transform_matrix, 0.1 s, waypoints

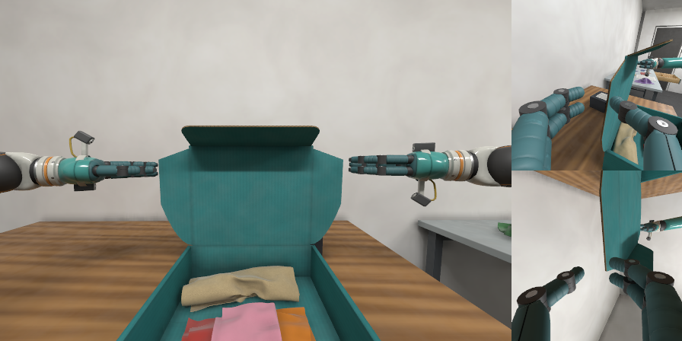R 609 -243 1089, 48 87 -1, -87 48 2, 32, tips 0 -25 145, 12 24 147, -12 24 147. L 613 258 1077, 46 -89 -1, -89 -46 3, 33, tips 0 26 145, 12 -24 147, -12 -24 146. Base. Head 0 4. Camera 200 0 1104, 100 0 -7, 0 -100 0
right matrix: -0.022 -0.875 0.484 0.609 0.006 0.484 0.875 -0.243 -1.000 0.022 -0.006 1.089; gripper: 0.032; thumb: 0.000 -0.025 0.145; index: 0.012 0.024 0.147; middle: -0.012 0.024 0.147
left matrix: 0.032 -0.887 0.461 0.613 0.004 -0.461 -0.888 0.258 0.999 0.030 -0.011 1.077; gripper: 0.033; thumb: 0.000 0.026 0.145; index: 0.012 -0.024 0.147; middle: -0.012 -0.024 0.146
base: 0.000 0.000 0.000
head: 0.000 0.071

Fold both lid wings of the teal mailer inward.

right matrix: -0.024 -0.874 0.486 0.607 0.006 0.486 0.874 -0.228 -1.000 0.024 -0.006 1.088
left matrix: 0.034 -0.888 0.458 0.607 0.004 -0.458 -0.889 0.248 0.999 0.032 -0.012 1.077; gripper: 0.032; thumb: 0.000 0.025 0.145; index: 0.012 -0.024 0.146
head: 0.000 0.083
